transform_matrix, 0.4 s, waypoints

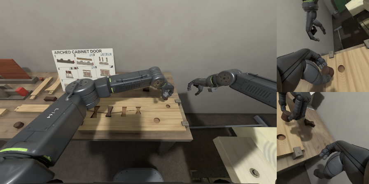R 552 -344 123, 0 0 -100, 86 52 0, 35, tips 13 15 105, 20 63 106, 6 62 106, -8 34 55, -18 33 50. L 513 -169 126, 0 0 -100, -49 87 0, 21, tips 13 -21 104, 20 -56 106, 6 -55 105, -8 -35 48, -18 -35 43. Base. Head 0 48. Camera 133 -5 584, 67 0 -74, 0 -100 0
right matrix: -0.518 0.856 -0.003 0.552 0.856 0.518 0.001 -0.344 0.002 -0.002 -1.000 0.123; gripper: 0.035; thumb: 0.013 0.015 0.105; index: 0.020 0.063 0.106; middle: 0.006 0.062 0.106; ring: -0.008 0.034 0.055; little: -0.018 0.033 0.050
left matrix: -0.869 -0.494 -0.001 0.513 -0.494 0.869 0.003 -0.169 -0.001 0.003 -1.000 0.126; gripper: 0.021; thumb: 0.013 -0.021 0.104; index: 0.020 -0.056 0.106; middle: 0.006 -0.055 0.105; ring: -0.008 -0.035 0.048; little: -0.018 -0.035 0.043
base: 0.000 0.000 0.000
head: 0.000 0.836

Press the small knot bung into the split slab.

right matrix: -0.518 0.855 -0.003 0.552 0.855 0.518 0.000 -0.344 0.001 -0.003 -1.000 0.124; middle: 0.006 0.063 0.106; ring: -0.008 0.034 0.054; little: -0.018 0.033 0.049
left matrix: -0.870 -0.494 0.000 0.512 -0.494 0.870 0.002 -0.168 -0.001 0.002 -1.000 0.126; gripper: 0.007; thumb: 0.013 -0.029 0.103; index: 0.019 -0.052 0.105; middle: 0.005 -0.050 0.104; little: -0.018 -0.035 0.044
base: -0.001 -0.032 0.000
head: -0.001 0.833
